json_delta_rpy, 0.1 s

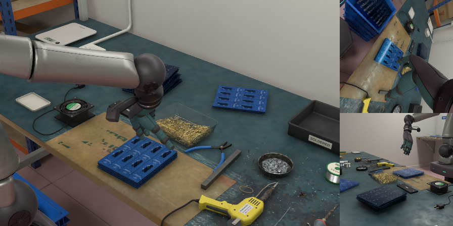R 416 -79 155, 29 -31 -91, 19 95 -26, 96, tips 15 -12 123, 21 106 124, 4 106 126, -12 106 122, -28 104 102. Base. Camera -263 -746 821, 63 57 -53, 67 -74 -1

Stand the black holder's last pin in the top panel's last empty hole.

{"done": true}
